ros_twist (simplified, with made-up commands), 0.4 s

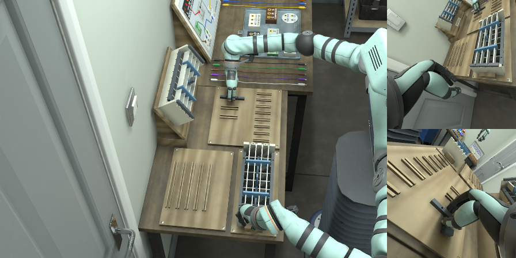R 590 -329 14, 0 5 -100, 3 100 5, 21, tips 13 22 105, 17 56 105, 4 56 105. L 481 347 187, 0 0 -100, -77 64 0, 14, tips 13 -26 104, 18 -53 106, 3 -53 106. Base. Camera 462 1104 1523, 13 -63 -76, -99 -14 -6

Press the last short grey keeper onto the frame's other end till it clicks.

right_twist: {linear: {x: -0.001, y: 0.002, z: -0.003}, angular: {x: 0.00, y: 0.00, z: 0.00}}
right_gripper: {position: 0.018}
right_thumb: {thumb_x: 0.000, thumb_y: 0.000, thumb_z: 0.000}
right_index: {index_x: 0.000, index_y: -0.014, index_z: 0.001}
right_middle: {middle_x: 0.000, middle_y: -0.014, middle_z: 0.000}
left_twist: {linear: {x: 0.000, y: 0.000, z: 0.000}, angular: {x: 0.00, y: 0.00, z: 0.00}}
left_gripper: {position: 0.014}
left_thumb: {thumb_x: 0.000, thumb_y: 0.000, thumb_z: 0.000}
left_index: {index_x: 0.000, index_y: 0.000, index_z: 0.000}
left_middle: {middle_x: 0.000, middle_y: 0.000, middle_z: 0.000}
cmd_vel: {linear: {x: 0.000, y: 0.000}, angular: {z: 0.000}}
